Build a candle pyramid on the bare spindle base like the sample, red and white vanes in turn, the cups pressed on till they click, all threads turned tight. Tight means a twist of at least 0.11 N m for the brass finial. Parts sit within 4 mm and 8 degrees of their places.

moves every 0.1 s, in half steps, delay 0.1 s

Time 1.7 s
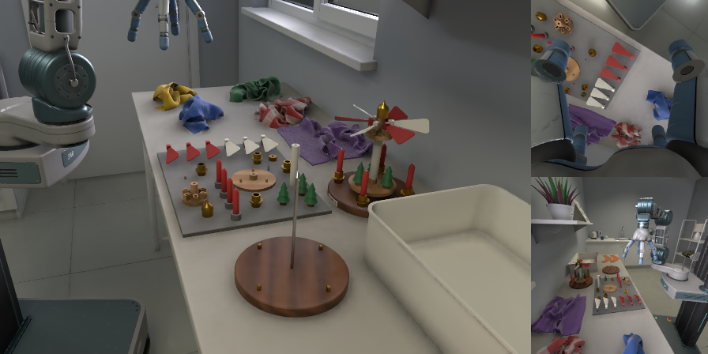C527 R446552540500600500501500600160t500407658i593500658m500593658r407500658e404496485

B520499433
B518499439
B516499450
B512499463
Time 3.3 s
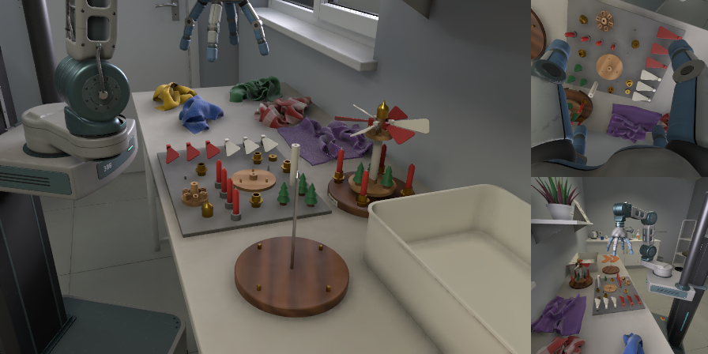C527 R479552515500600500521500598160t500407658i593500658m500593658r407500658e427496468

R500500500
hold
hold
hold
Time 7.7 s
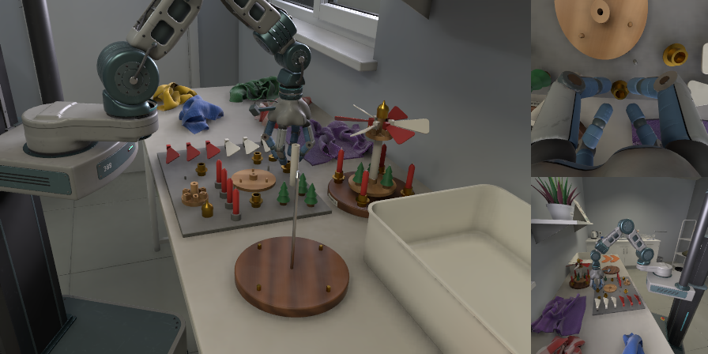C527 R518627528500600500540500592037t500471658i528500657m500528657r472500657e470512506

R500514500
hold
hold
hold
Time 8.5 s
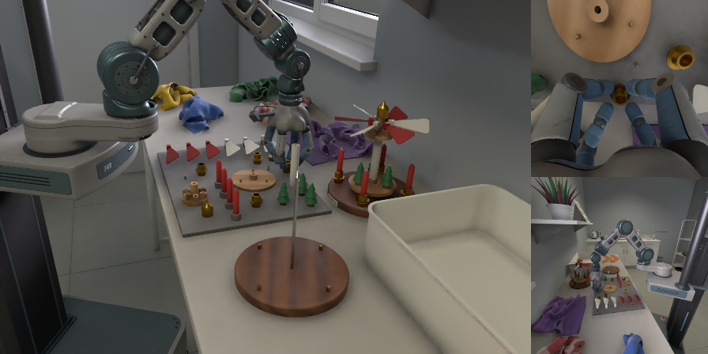C527 R518629528500600500540500592028t500477657i524500657m500524657r476500657e471513507

Rt500504500i495500500m500496500r504500500
Rt500505500i495500500m500495500r505500500
Rt500504500i495500500m500495500r505500500
Rt500505500i495500500m500495500r505500500
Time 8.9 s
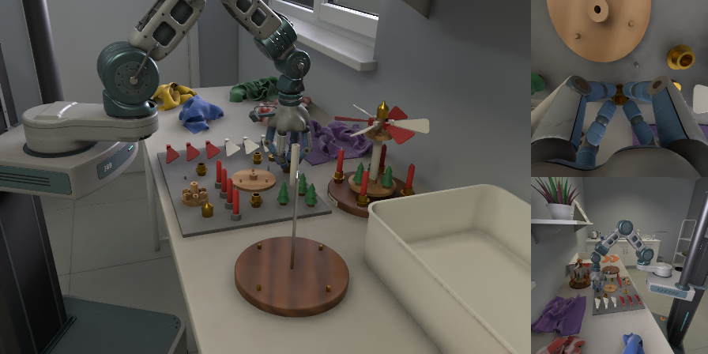C527 R518629528500600500540500592019t500482657i519500657m500520657r480500657e471513507

Rt500501500i499500500m500499500r501500500
Rt500504497i493500496m500493496r507500496
R498496499t500508495i487500492m500486492r513500492
R492470494t500510495i483500491m500483491r517500491
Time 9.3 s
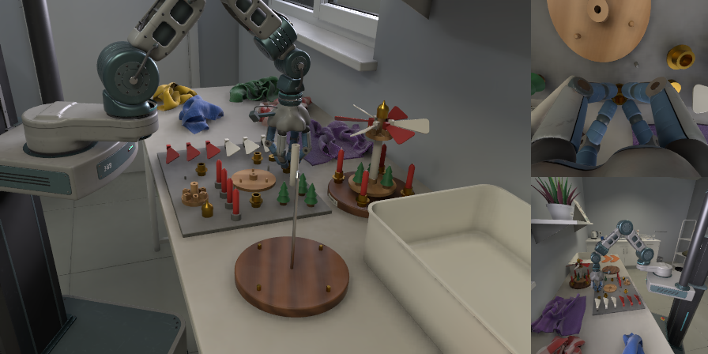C527 R518629528500600500540500592016t500483657i517500657m500518657r482500657e471513507

R486436487500498500500r516500492
R473412470500494500500
R466404451500492500500i485500492
R473416431
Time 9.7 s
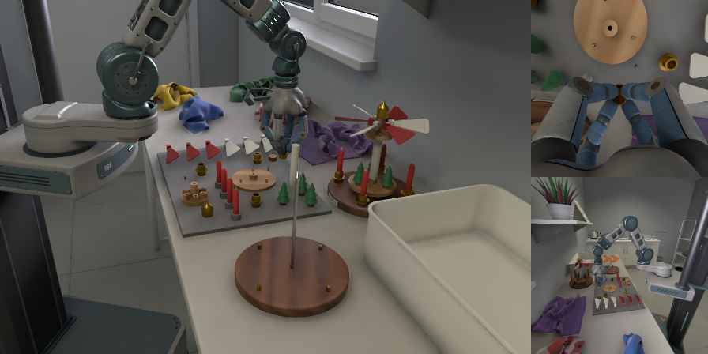C527 R513612522501600500537499593015t500484657i517500657m500518657r483500657e459504499

R483438416
R501466398
R516484386
R528496376
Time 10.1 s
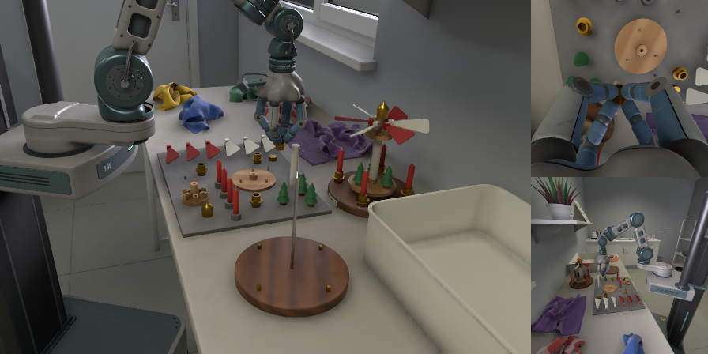C527 R512603504501600501536499593015t500484657i517500657m500518657r483500657e452500489

R534502376500502500500
R534504376
R534506376498502501500
R536508376498504501500
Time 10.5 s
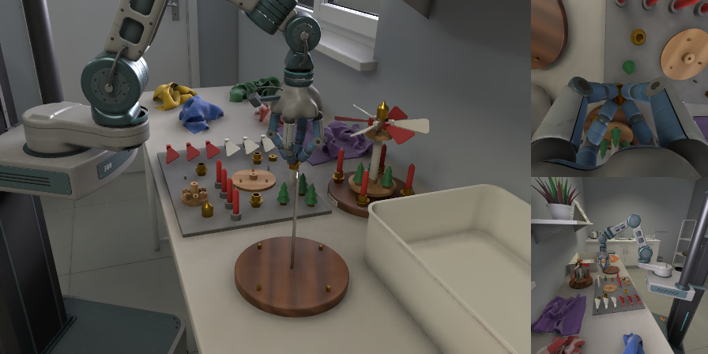C527 R519603477500600501537499593015t500484657i517500657m500518657r483500657e455502477

R537508378
R537508378
R534508376499502498500
R534510376
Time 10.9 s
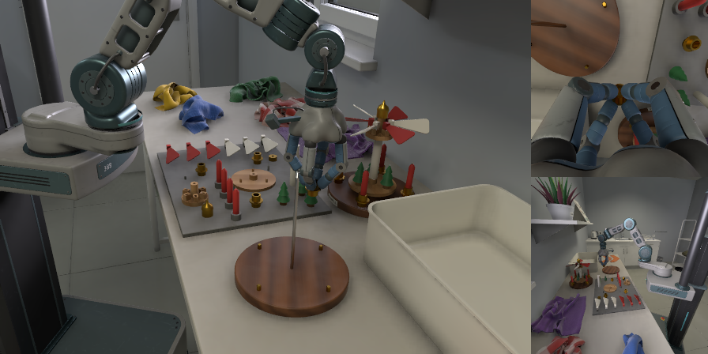C527 R527605450500600501539500592015t500484657i517500657m500518657r483500657e463508464

R533512379499502498500
R529516380
R523520380
R503526389499498498500
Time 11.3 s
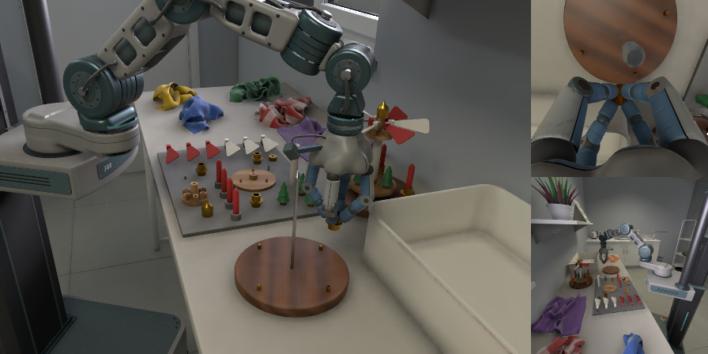C527 R534609420500600501540499592015t500484657i517500657m500518657r483500657e471521447

R482534405499496498500
R474540435498496499500
R477542461
R486528485
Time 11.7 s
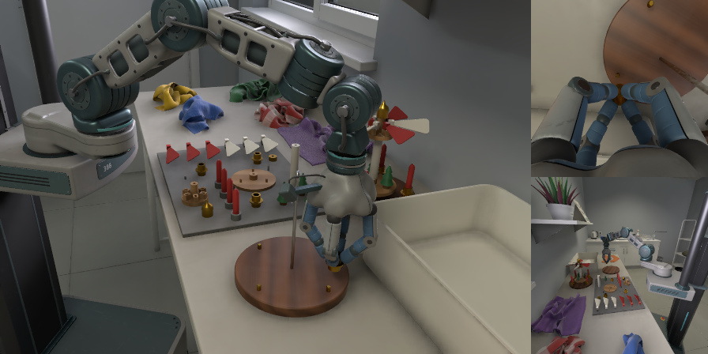C527 R530616405500600501538499593015t500484657i517500657m500518657r483500657e471526438

R495508497
R501498502500498500500
hold
R500500500500500500500
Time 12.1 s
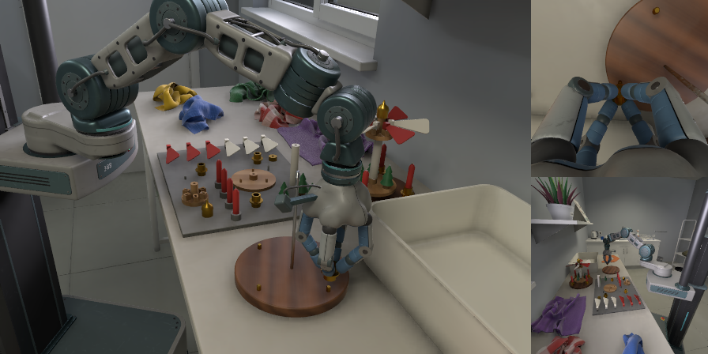C527 R529618404500600501537499593015t500484657i517500657m500518657r483500657e471527437

R500502500
R500514500
R499526502
R499526502502500499500
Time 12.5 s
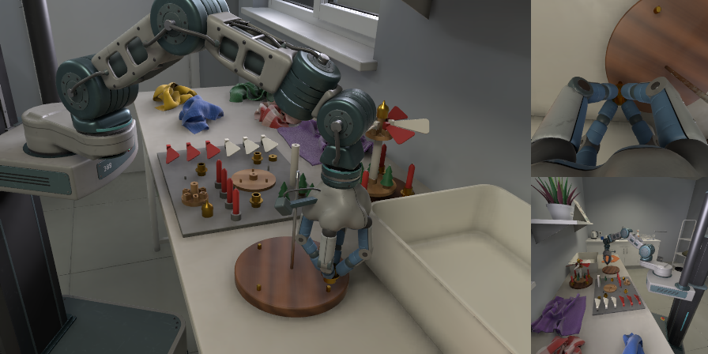C527 R529621404500600501537499593015t500484657i517500657m500518657r483500657e471528437

R501520502
R499516498
R498516501
R498520501
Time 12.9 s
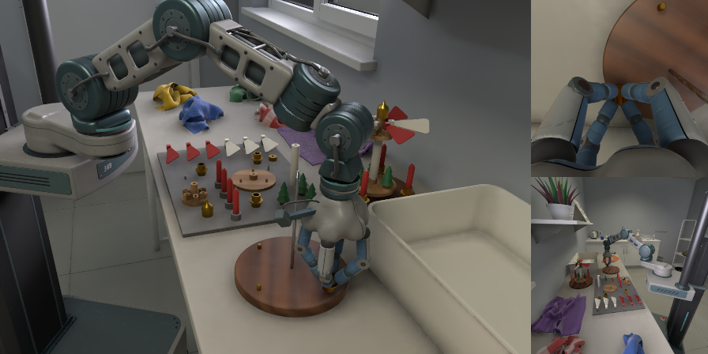C527 R529625405501600501537498593015t500484657i517500657m500518657r483500657e472529436

R500524500
R500532500
R500538500
R500520500
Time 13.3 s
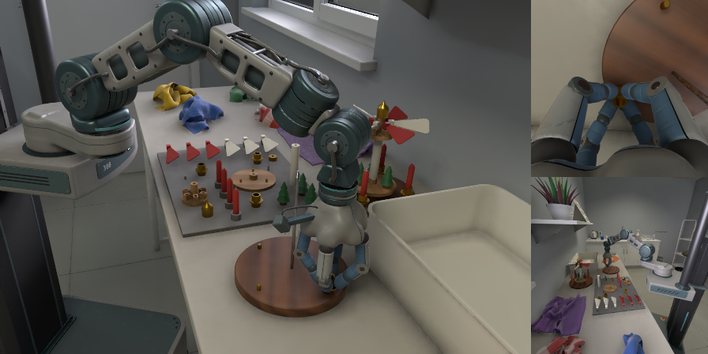C527 R529627405501600501537499593014t500484656i516500656m500517657r483500657e472531436

R498502501
R498492501
R498486501
R498486501
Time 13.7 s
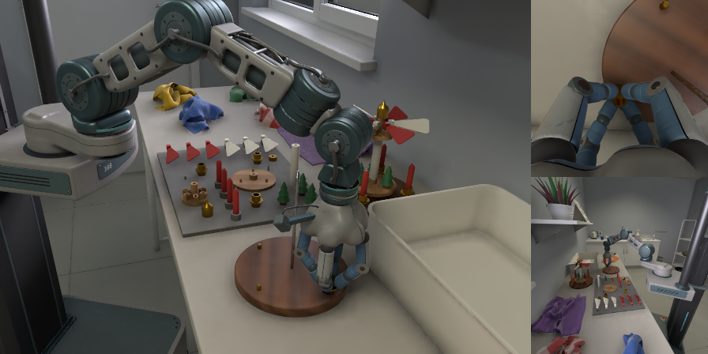C527 R529627405501600501537498593015t500484657i517500657m500518657r482500657e472530436

R500486500
R500490500
hold
Rt500507496i488500494m500488494r512500494
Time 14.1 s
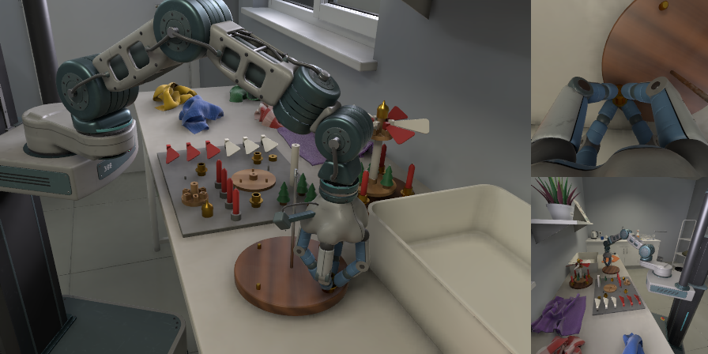C527 R529626405500600501537498593015t500484657i517500657m500518657r483500657e472530436

R500496500t500502499i496500498m500496498r504500498
Rt500499500i501500500m500501500r499500500
R500496500t500497500i503500500m500503500r497500500
Rt500495500i505500500m500505500r495500500
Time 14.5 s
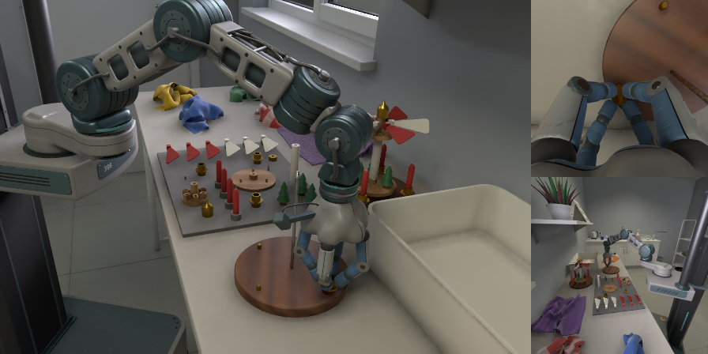C527 R529625405501600501537499593019t500482657i519500657m500520657r481500657e472530436

Rt500491500i509500500m500509500r491500500
Ri507500500m500507500r493500500
Rm500504500
hold
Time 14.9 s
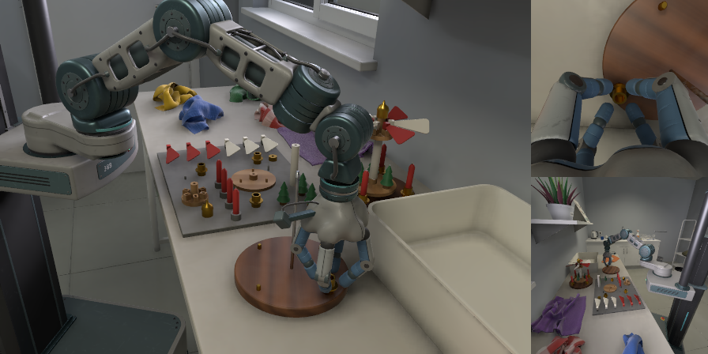C527 R529625405501600501537498593035t500473657i526500657m500527657r474500657e472530436

R500492500t500499500i502500500m500501500r498500500
R502472501
R513454511500502500500
R534446526500504500500
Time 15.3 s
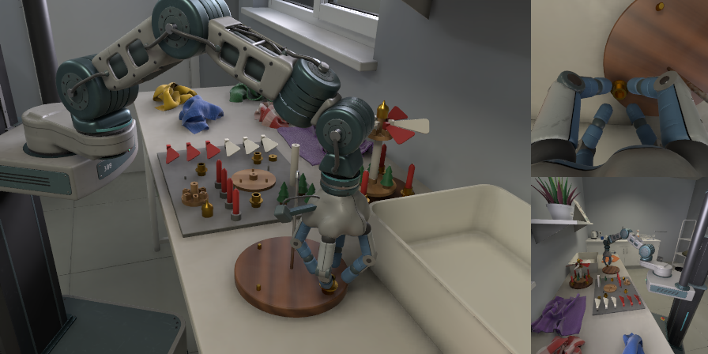C527 R530620405501600501538498593037t500472657i528500657m500528657r472500657e471528437

R540450547500506500500
R525460568501506502500
R499466587
R474474603500498500500
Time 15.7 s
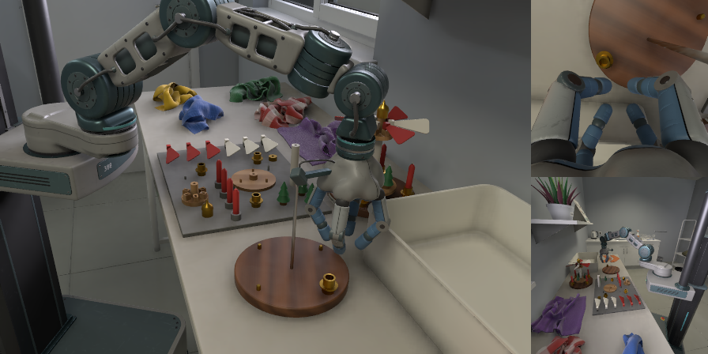C527 R535611419500600501541499591037t500472657i528500657m500528657r471500657e472523446

R457482614500496500500
R445488617500496500500
R436492615
R427494611501498502500
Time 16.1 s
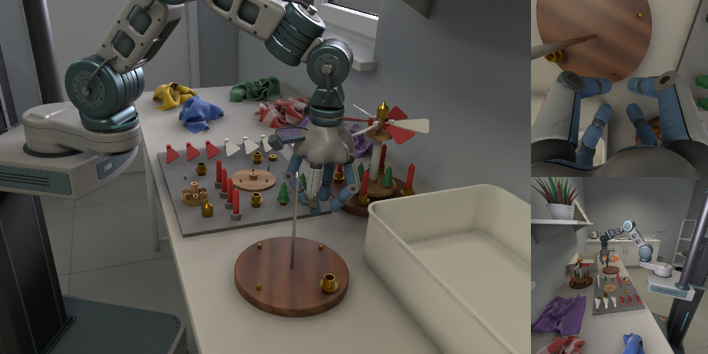C527 R526608441501600501539499592037t500472657i528500657m500528657r471500657e465511456

R422496607
R421496605
R419496603
R419496603
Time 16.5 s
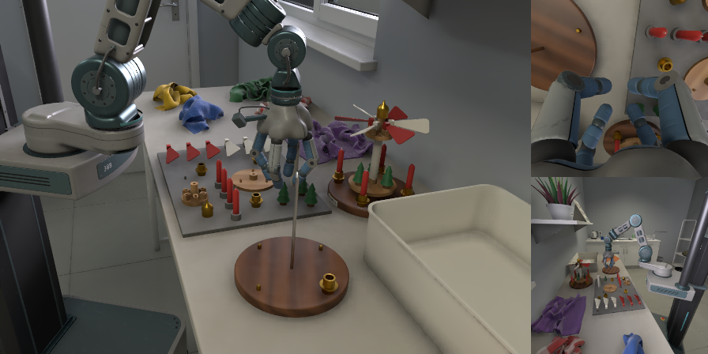C527 R509607464501600500538499592037t500472657i528500657m500528657r471500657e451501468

R419496603
R419496603501502502500
R417498604
R419502603
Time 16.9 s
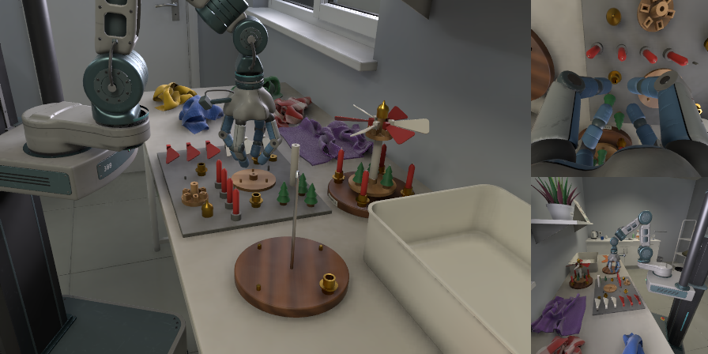C527 R492606487502600500539499592037t500472657i528500657m500528657r471500657e436496477

R421508599e461500509
R424514594e485500492
R426522587501500504500e511500489
R428538584e531502506
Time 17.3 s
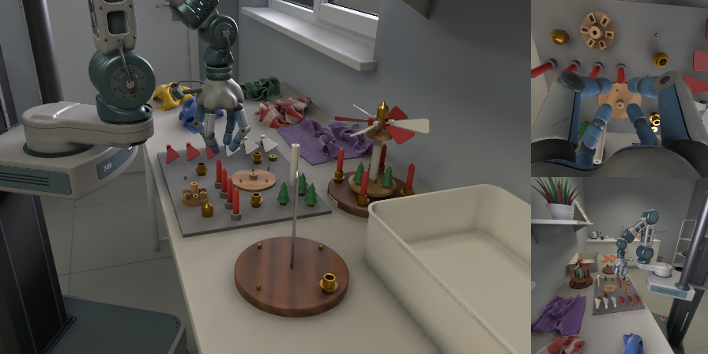C527 R473609510501600500539500592037t500472657i528500657m500528657r471500657e428496479

R433552574501502502500e540506531
R450558553e539508543
R471550531e532512541
R489528513
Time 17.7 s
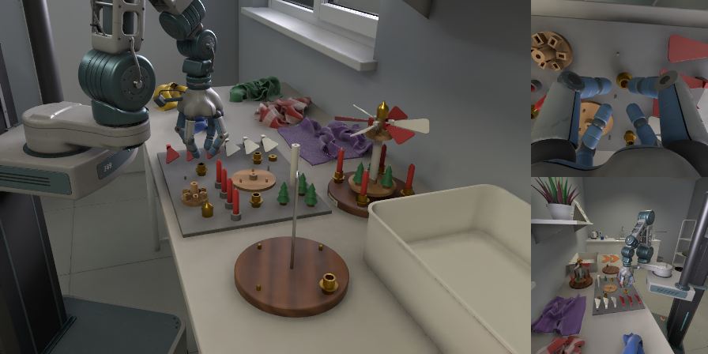C527 R462620521501600499540500592037t500472657i528500657m500528657r471500657e436497487

R497508503
hold
hold
R500518500
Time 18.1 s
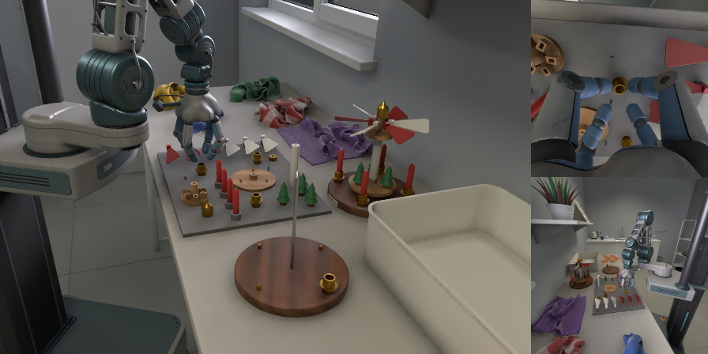C527 R461621522500600500540500592037t500472657i528500657m500528657r471500657e436498488

R500534500
R500534500e521518523
R499526498e513516511
R499514498
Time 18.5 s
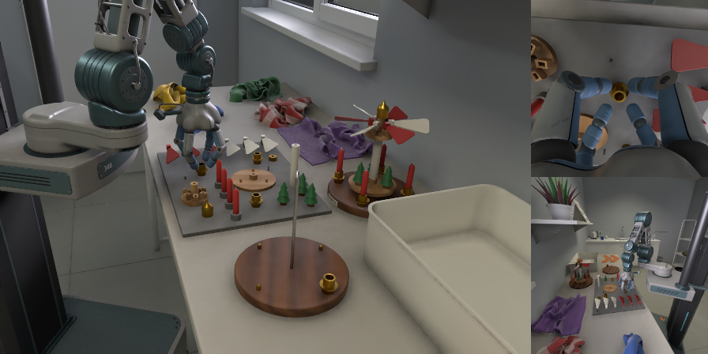C527 R461627522500600500540500592037t500472657i528500657m500528657r471500657e440499492

hold
hold
hold
R499502498t500504500i495500500m500495500r504500500
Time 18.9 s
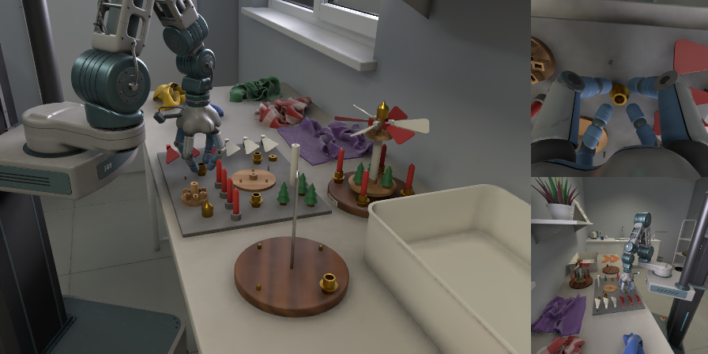C527 R461629522500600500540500592037t500472657i528500657m500528657r471500657e440501493

hold
R500502500t500504500m500495500r504500500
Rt500504500i495500500m500495500r504500500e499506496
Rt500504500i495500500m500495500r504500500
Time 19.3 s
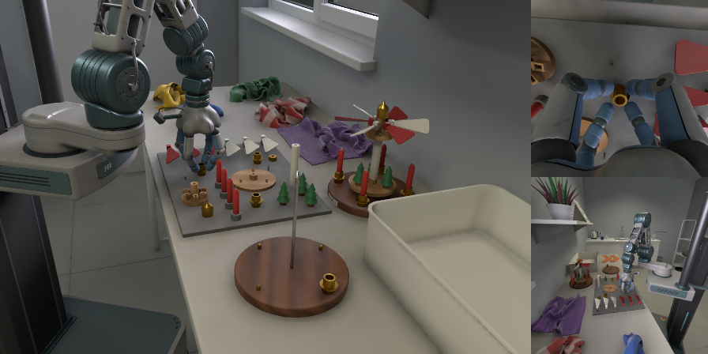C527 R461629522500600500540500592027t500477657i523500657m500523657r476500657e440501493

Rt500504500i495500500m500495500r504500500
Rt500504500i495500500m500495500r504500500
Rt500504500i495500500m500495500r504500500
Rt500499500i495500500m500499500r505500500
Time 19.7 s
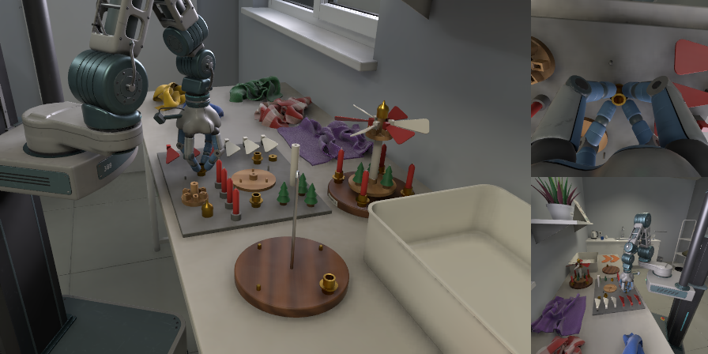C527 R461629522500600500540500592018t500481658i518500658m500518658r480500658e440501492

Rt500502499i497500499m500496498r503500499
R499496498t500506497i491500495m500489494r509500495
R500478492t500511495i485500491m500484491r514500492e484496471
R499456480t500511495i484500491m500483491r516500491e467490443
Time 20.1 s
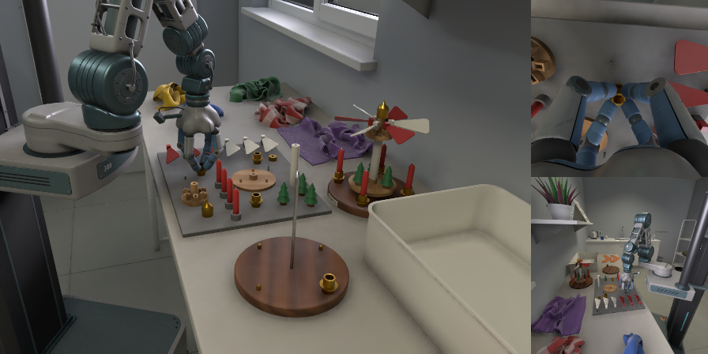C527 R461627521500600500540500592016t500482657i516500657m500517657r481500657e439501490

R495440454e451484414
R498436426e435486400
R508448400r515500492e435490402
R516460386e447492419
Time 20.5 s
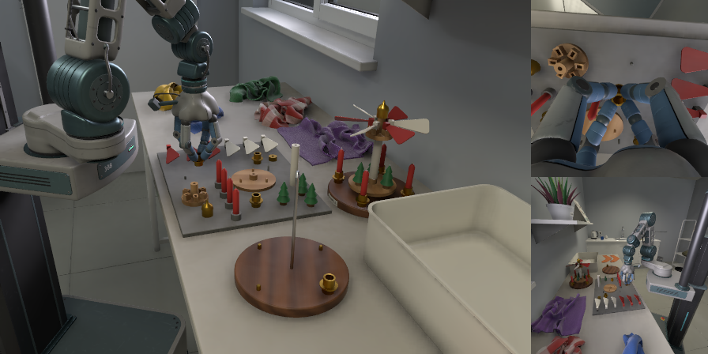C527 R462614506501600500540500592015t500482657i516500657m500516657r481500657e426498470

R528476382
R536486382
R539492379
R541496379
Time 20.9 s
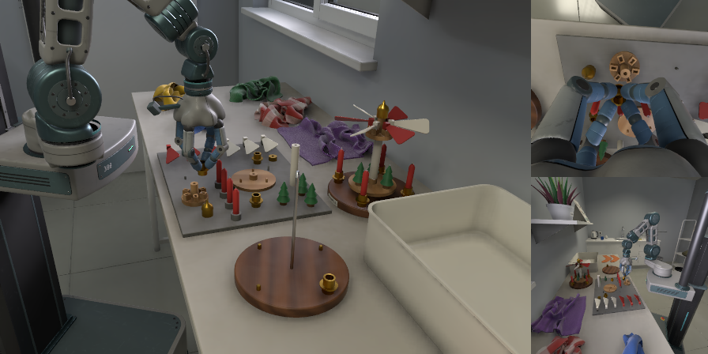C527 R468611480500600501540499592015t500482657i516500657m500516657r481500657e420497458

R542500382
R542502382
R544502382
R546502381498498499500
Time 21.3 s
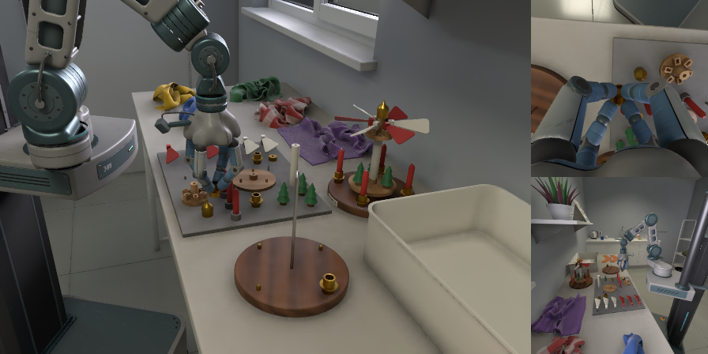C527 R477611458500600501540499592015t500482657i516500657m500516657r481500657e421498453

R547502383
R545504384
R547506383
R547508385
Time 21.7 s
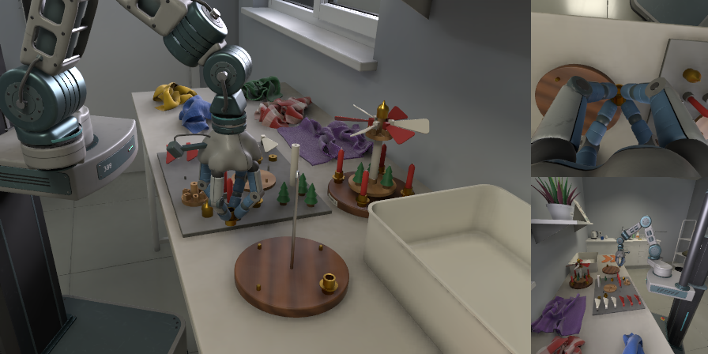C527 R486611432500600500539500592015t500482657i516500657m500516657r481500657e429502445

R548512389499498498500e543540447
R549516399e544546448
R537528425
R527536455
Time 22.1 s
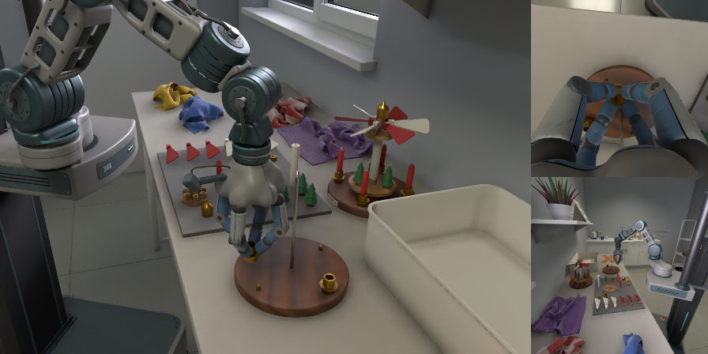C527 R496614409500600501538499592015t500482657i516500657m500516657r481500657e439510434

R516524481498498499500
R505508496
hold
hold
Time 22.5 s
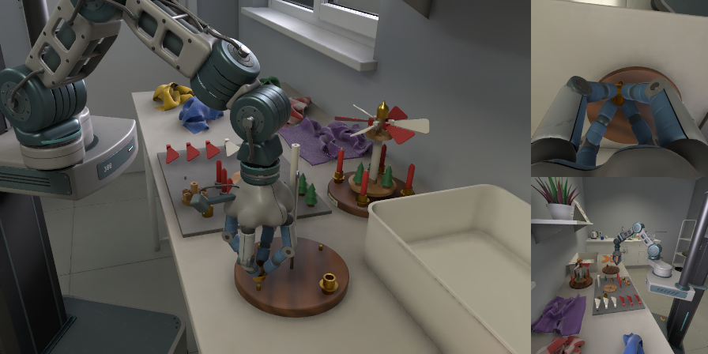C527 R498619405500600500537500593015t500482657i516500657m500516657r481500657e443515430

R501500502
hold
hold
R501500502
